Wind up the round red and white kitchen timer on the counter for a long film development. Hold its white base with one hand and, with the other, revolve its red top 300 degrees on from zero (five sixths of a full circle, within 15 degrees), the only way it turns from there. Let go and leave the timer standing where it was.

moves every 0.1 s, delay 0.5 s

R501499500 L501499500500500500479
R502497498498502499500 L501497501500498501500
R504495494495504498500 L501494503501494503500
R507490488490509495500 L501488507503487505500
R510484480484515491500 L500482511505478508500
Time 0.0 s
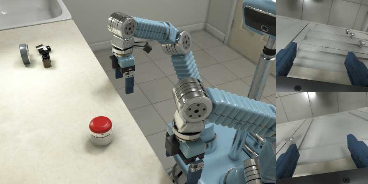C538 R488649450500600500541500409094e540629497 L530649358500600500541500409094e600628369

R511477471479523485500 L497476514507469511500
R509473466477530480500 L495472515509462513500
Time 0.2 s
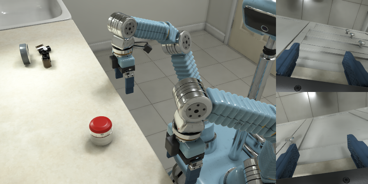C538 R488649450501600499541499409094e540629497 L530649358500600500542500409073e600628369

R504470462477534475500 L491470514512458514500
R498469461478535472500 L488470513514456513500
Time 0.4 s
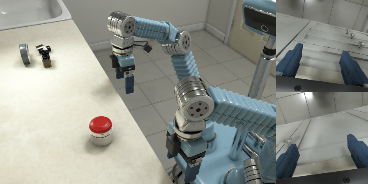C538 R489648448503600494536493407094e540629497 L530648359497600501549503413073e601628369

R491470459480535470500 L485471511516456513500
R486472458482534468500 L483472510517456512500
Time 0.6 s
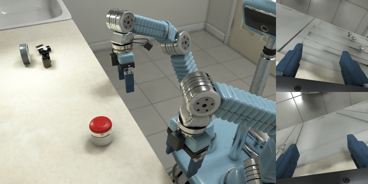C538 R492644442510597479521478405094e539630496 L530643361489599504564510424073e603627369

R482475456484533467500 L482472510518457512500
R477478453486532466500 L481472509520457511500
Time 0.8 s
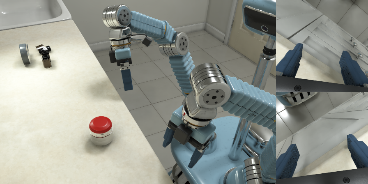C538 R493638435519590462494462408094e536631494 L528638364478597507581522446073e605627370

R474483451487529467500 L482472508521459512500
R472487448488527468500 L483473506521460512500
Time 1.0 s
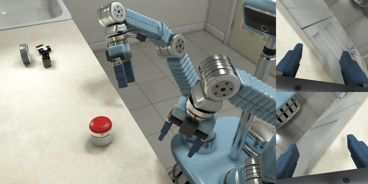C538 R491633427525580445465455418094e533632492 L525632366468594508591533475073e605627370

R474491453490522473500 L486476506519466510500
R478494459492518478500 L489479506517472509500
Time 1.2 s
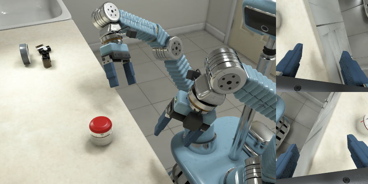C538 R488628419528567432438458433094e529634490 L521627368458590508590542507073e605627371

R484497470494513485500 L493484504513480507500
R490497480496508490500 L497488503509487505500
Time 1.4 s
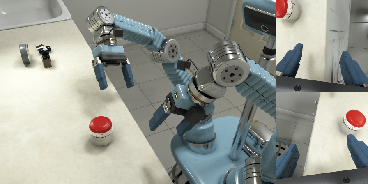C538 R483624409527555421418471451094e526636487 L517622369448585507580546538073e605626372

R494498488497504495500 L499493502505493503500
R497499495498502498500 L499497501
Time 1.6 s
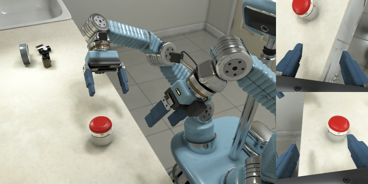C538 R478623399524545414407486466094e523637484 L514617370441580504565545562073e605626373

hold
hold
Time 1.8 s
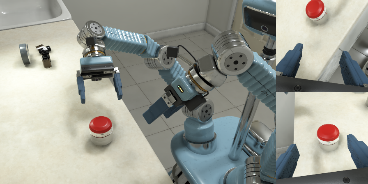C538 R475622393521539410403496475094e522638482 L512614371436577502552541575073e605626373

hold
hold
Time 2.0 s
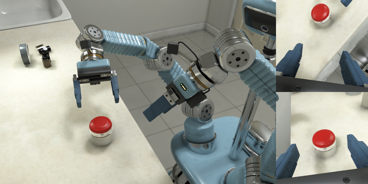C538 R473622390520536409402500478094e521639480 L512612372434575502547539579073e605626373

R501498501
R502497501 L502498501
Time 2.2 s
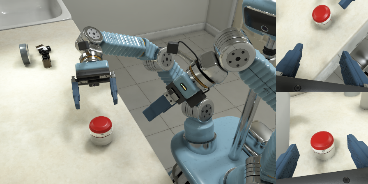C538 R473622390520535409402500479094e521639481 L511612372434575501546539580073e605626373

L502497501
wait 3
R502502496
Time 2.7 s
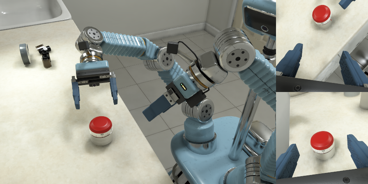C538 R473622390520535409402500479094e522639481 L511612372434575501546539580073e605626373

R504508491
R506516485 L501499500
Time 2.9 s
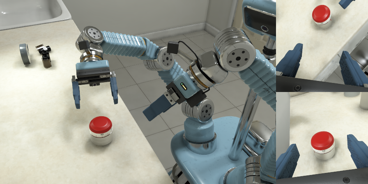C538 R474622390520535409402500479094e522639481 L512612372434575501546539580073e605626374

R506523481
R506527480
R505526482
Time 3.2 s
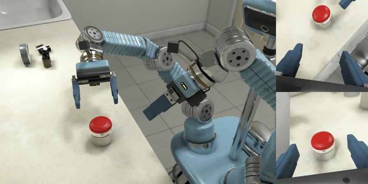C538 R473622390520535409402500479094e522639481 L512612372434575502546539580073e605626374

R504522486
R503518490501500500500
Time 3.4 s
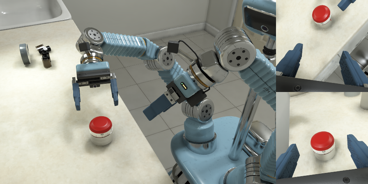C538 R474624387520535409402500479094e523638482 L512612372434575502546539580073e605626374

R502512493
R502506496
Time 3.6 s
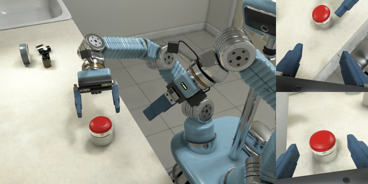C538 R475629383520535409402500479094e523637482 L512612372434575502546539580073e605626373

hold
hold
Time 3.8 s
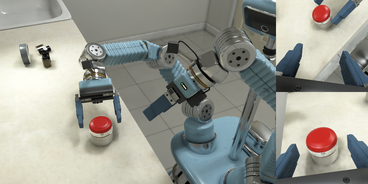C538 R476635380520535409402500479094e524637482 L512612372434575502546539580073e605626373

hold
R500499501500500501460
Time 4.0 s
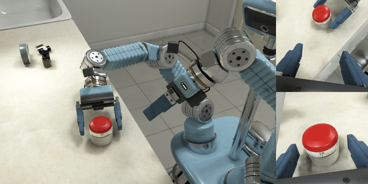C538 R477638378520536409402500479094e524637482 L512612372434575502546539580073e605626373

R500499501500500501460
R501499500500500500460
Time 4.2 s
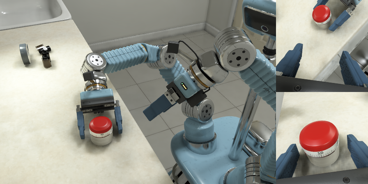C538 R477640377520536409402500479094e524637482 L512612372434575502546539580073e605626373

R501499500500500500460
R501499500500500500460
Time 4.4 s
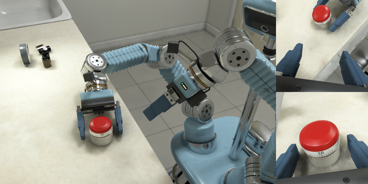C538 R477639377520536409402500479094e524637482 L512612372434575502546539580073e605626373

R501499501500500500490
R501499501500500500490
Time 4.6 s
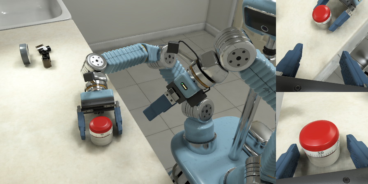C538 R477640377519536409402500479077e524637482 L512612372434575502546539580073e605626373

R501499501500500500490
hold
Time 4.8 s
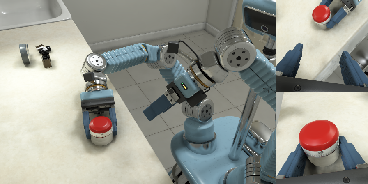C538 R477640377520536409402500479061e524637482 L512612372434575502546539580073e605626373

hold
hold
R500499500
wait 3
R501494500500500501500 L499499501
R501489500500500504500 L498499502
R504480500500499510500 L495499503
R507475500500498516500 L493499504
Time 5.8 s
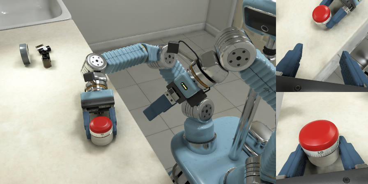C538 R477640377520536409402500479061e524637482 L512612372434575502546539580073e605626373

R510474499501497521500 L489500505
R511479499502497524500 L486500506
R511486499502496526500 L482500508500499499500
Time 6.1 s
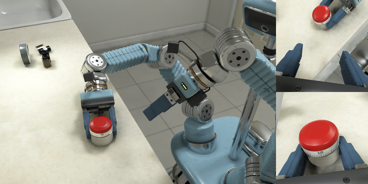C538 R477639377519536409402499479061e524637482 L511612372434575502546539580073e604626374

R511492499503495526500 L479500509
R509495499503495525500 L479500509
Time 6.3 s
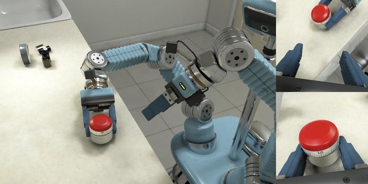C538 R477635377517538409403492478061e525637481 L510612372434575502546539580073e603626374

R508497499504496522500 L481500508
R506498500503497516500 L486500506
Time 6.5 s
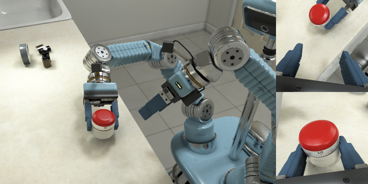C538 R479631377513541410406477476061e527635480 L508612373434575502546539580073e600626375

R503498501502498510500 L491499504
hold
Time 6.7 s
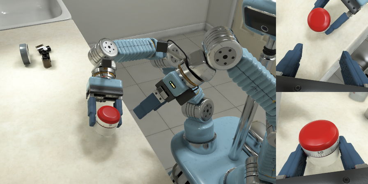C538 R481629377508544411412461473061e530634481 L504613374435576501546538580073e595627377

R501498500500499502500
L501499501
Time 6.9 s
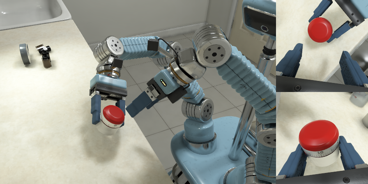C538 R483628376503547412421448469061e532633481 L500613376435576501546538580073e590628379

hold
hold
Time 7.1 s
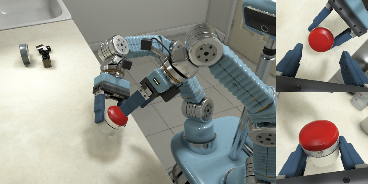C538 R484628376500549413427441467061e533632482 L497613377435576501546538580073e587628379

L501498500
hold
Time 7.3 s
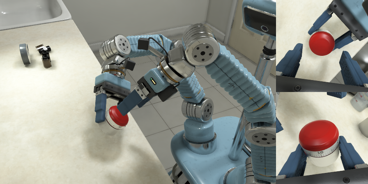C538 R484628376499549413429439466061e533632482 L496613377435576501546538580073e587628380

hold
L497503500
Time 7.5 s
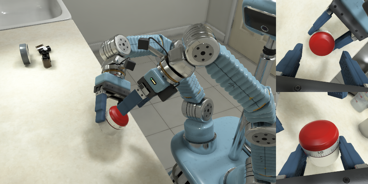C538 R484628376500549413429438466061e533632482 L496613377435576501546538580073e587628380

L493508500
L489512500
L487513501500500501500
L488512501
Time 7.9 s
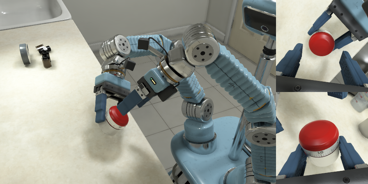C538 R484628376500549413429439466061e533632482 L496613377435576501546538580073e587628380

L491510501
R501498501 L494506500
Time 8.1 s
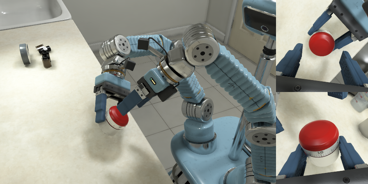C538 R484628376500549413429439466061e533632482 L495614377435576501546538580073e588628379

L497503500
L499501501
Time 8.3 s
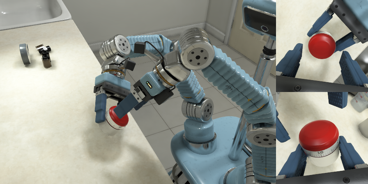C538 R484628376500549413429439466061e533632482 L493617377435576501546538580073e588628378

hold
hold
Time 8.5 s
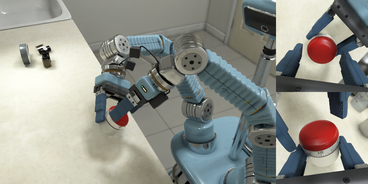C538 R484628376500549413429439466061e533632482 L490620377435576501546539580073e588628378

L501498500500501500460
L501498500500501500460
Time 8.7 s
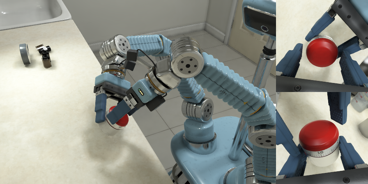C538 R484628376500549413429439466061e533632482 L489621377435576501546539580073e588628378

L501499500500500500460
L501498500500499501490
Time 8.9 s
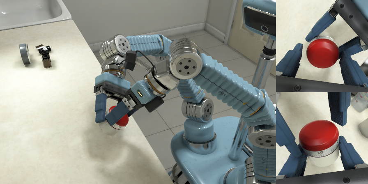C538 R484628376500549413429439466061e533632482 L489622377434575501546539580073e589628378

L500498500499500501490
L500498500495506501490
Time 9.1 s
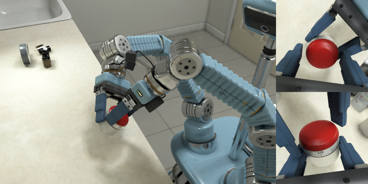C538 R484628376500549413429439466061e533632482 L489622377434575501546539580073e589628378

L500498500489513500500
L501498500478524501500
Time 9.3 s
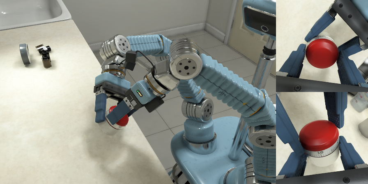C538 R484628376500549413429439466061e533632482 L489622377435576502547539580061e589628378

L501498500469534502500
L501498500464542502500
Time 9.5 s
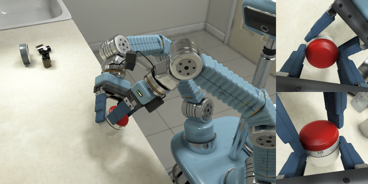C538 R484628376500549413429438466061e533632482 L489622377434575501546539580061e589628378

L500498500462545502500
L500499500460546502500
